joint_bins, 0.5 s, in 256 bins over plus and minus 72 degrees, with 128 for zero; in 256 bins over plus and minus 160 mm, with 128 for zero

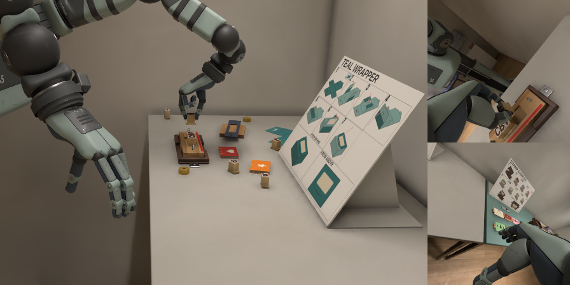R joints 149 65 40 115 69 10 -28, 483 -380 175, 0 0 -100, 94 -34 0, 81, tips 13 -10 103, 18 89 104, 3 90 105, -11 90 102. L joints 119 17 9 70 69 -81 126, 436 340 90, 0 -2 -100, 96 30 -1, 7, tips 13 -26 104, 13 -53 105, 6 -37 53, -9 -36 47. Torso joints 673. Base. Camera 738 -972 461, -17 93 -31, 98 19 4

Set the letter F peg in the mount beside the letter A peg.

128 128 128 128 128 128 128 255 128 128 128 128 128 128 128 128 128 128 128 128 122 132 137 126 129 136 133 0 128 128 128 128 128 128 128 128 128 128 128 128 128 128 128 128
